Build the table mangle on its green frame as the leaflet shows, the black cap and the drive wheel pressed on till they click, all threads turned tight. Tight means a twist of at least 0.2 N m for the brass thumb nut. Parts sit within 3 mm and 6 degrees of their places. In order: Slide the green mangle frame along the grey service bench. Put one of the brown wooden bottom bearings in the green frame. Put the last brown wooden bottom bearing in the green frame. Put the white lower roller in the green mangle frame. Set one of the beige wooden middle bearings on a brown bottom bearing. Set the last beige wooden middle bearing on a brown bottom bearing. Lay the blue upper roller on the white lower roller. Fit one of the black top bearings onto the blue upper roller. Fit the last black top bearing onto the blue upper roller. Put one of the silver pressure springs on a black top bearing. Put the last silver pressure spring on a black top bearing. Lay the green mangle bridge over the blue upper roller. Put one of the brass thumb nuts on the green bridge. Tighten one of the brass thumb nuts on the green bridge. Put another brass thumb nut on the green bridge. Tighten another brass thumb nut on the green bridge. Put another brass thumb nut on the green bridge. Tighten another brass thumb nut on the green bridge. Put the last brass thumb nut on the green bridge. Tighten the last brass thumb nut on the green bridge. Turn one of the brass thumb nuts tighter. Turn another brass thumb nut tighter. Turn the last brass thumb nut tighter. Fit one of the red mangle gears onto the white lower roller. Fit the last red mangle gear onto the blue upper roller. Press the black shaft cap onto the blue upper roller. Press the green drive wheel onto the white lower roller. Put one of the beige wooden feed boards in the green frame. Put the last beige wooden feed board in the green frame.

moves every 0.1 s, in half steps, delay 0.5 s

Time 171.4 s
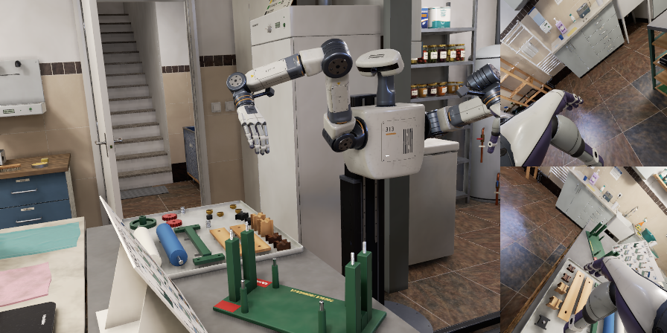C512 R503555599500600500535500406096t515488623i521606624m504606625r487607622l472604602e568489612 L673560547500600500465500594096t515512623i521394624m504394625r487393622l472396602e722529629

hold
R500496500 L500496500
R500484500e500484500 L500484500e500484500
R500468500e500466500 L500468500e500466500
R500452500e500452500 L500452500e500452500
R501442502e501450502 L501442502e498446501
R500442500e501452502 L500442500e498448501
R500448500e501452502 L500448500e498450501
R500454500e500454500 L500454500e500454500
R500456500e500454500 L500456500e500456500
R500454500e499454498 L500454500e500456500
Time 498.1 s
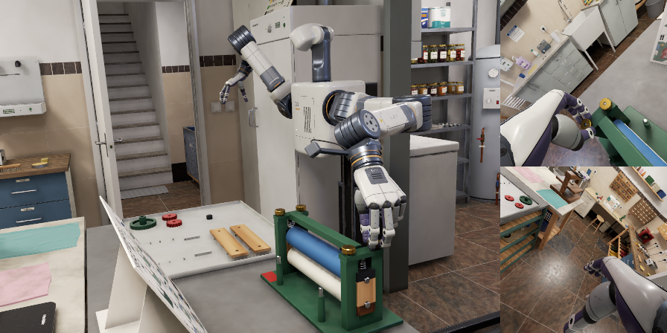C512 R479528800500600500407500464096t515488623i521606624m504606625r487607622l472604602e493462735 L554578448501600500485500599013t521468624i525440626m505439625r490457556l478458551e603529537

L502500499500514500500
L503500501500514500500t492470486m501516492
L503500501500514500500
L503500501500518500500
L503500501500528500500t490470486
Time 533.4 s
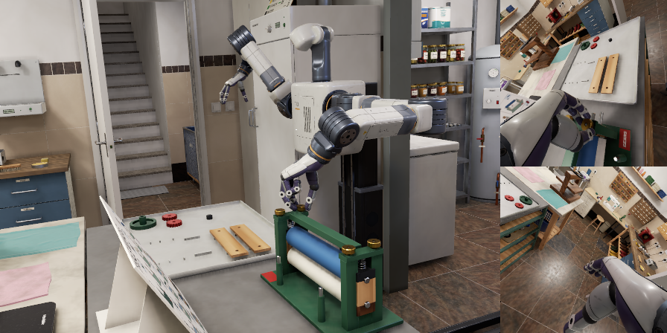C512 R479528800500600500407500464096t515488623i521606624m504606625r487607622l472604602e493462735 L526578511500600500587500450015t519469624i523438625m505441625r490458556l478458551e614531541

L500498500500526500500t495469486
L501500502500518500500
L501500502500496500500
Lt493469486
hold
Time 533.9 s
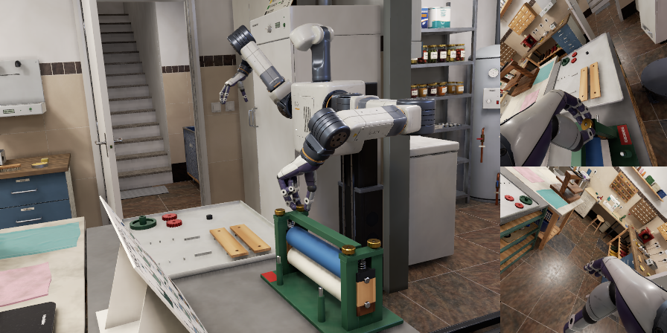C512 R479528800500600500407500464096t515488623i521606624m504606625r487607622l472604602e493462735 L526578511501600500567499425014t519469624i525439626m506440625r489457556l478458551e606531538

hold
hold
L501498502500516500500
L501498502500530500500
L501498502500538500500
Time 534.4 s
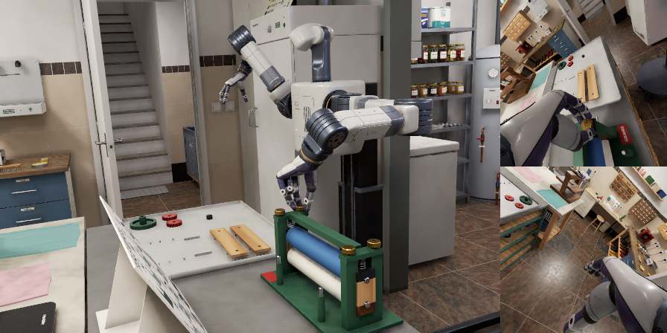C512 R479528800500600500407500464096t515488623i521606624m504606625r487607622l472604602e493462735 L526578511500600500564500423015t518469624i526439626m506440625r489457556l478458551e604531537

L501498502500536500500
L501498502500524500500t492469486
L501498502500512500500
hold
hold
hold
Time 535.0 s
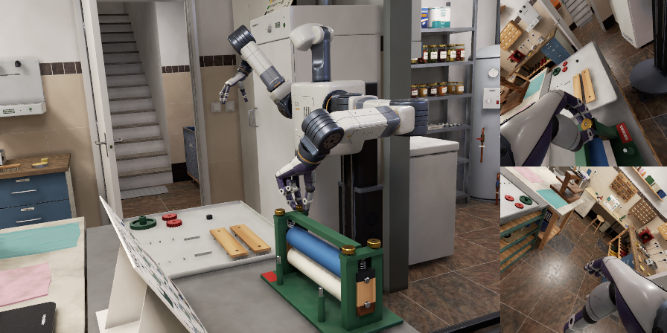C512 R479528800500600500407500464096t515488623i521606624m504606625r487607622l472604602e493462735 L526578511500600500552500415015t518469624i526439626m506439625r489457556l478458551e600531537

Lt495484495i497509497m500507497
Lt500499500i500501500m500501500
Lt500502500i500498500m500498500
Lt499504500i500496500m500496500
Lt497509499i500489499m500489499r500501502l500501501
Lt496510499i499489499m500488499r501503503l501502504
Lt497506500i499493500m500492500r500502506l501501503
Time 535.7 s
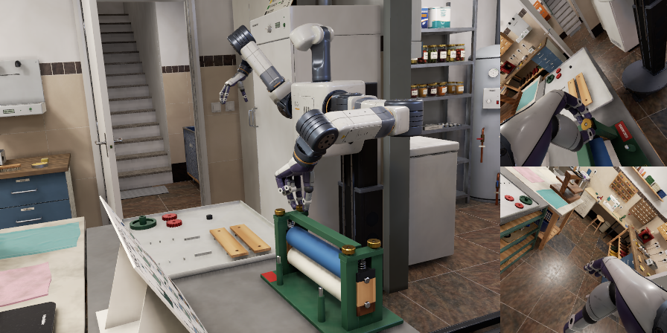C512 R479528800500600500407500464096t515488623i521606624m504606625r487607622l472604602e493462735 L526578512500600500543500410015t519469624i525439626m506439625r489457556l478458551e597531536

Lt498501500m500498500r500501504l501502505
L500494500m500501501r500500503l500500503
L500480500i499501500r500500502l500500503
L500476500r500500502l500500502
L500484500r500500502
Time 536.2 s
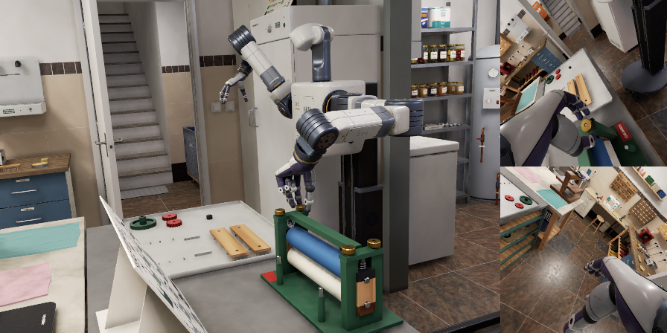C512 R480528800500600500407500464096t515488623i521606624m504606625r487607622l472604602e493462735 L527578512500600500543500410037t517480624i525428625m506428624r490459558l478459553e597531536

Lr500500502
Lr500500502l501500501
Lr500500502
hold
Lt499503501i499495501m500504498
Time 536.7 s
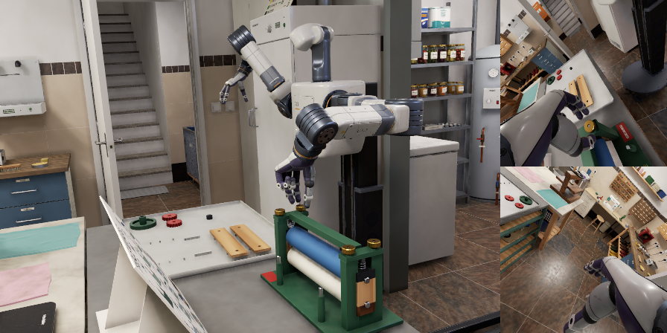C512 R479528800500600500407500464096t515488623i521606624m504606625r487607622l472604602e493462735 L527574512500600500542500409037t516479624i524428626m506427626r490460563l478460558e597530536

Lt499513502i497484502m499517487
Lt500524501i496475501m499527469
Lt500528498i495473497m500524460l500501500
Lt500521497i494483496m501512466l500501501
hold
Lm501501493
Li499497499m500500495
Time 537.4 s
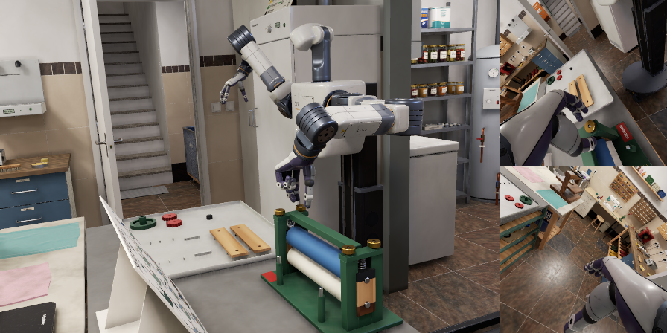C512 R479528800500600500407500464096t515488623i521606624m504606625r487607622l472604602e493462735 L527574512500600500543500409044t515487626i522417627m505439618r490460566l479460559e597530536

hold
hold
hold
hold
L472486528502494496500t500488502i500506502
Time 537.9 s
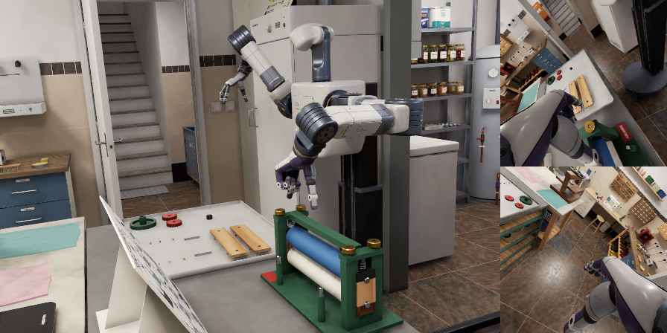C512 R479528800500600500407500464096t515488623i521606624m504606625r487607622l472604602e493462735 L527574512500600500543500409070t515512623i515397625m506457577r490460566l479461560e597530536

L439472558505486493500t500483502i500511502
L407460588506480490500t500485501i500512501
L392458601506476487500t500490500i500511500e450484497
L385464610510474485500t500498499i500508499
L384470611511474487500t500498500i500504500
L382484612511474487500t500496500i500502500
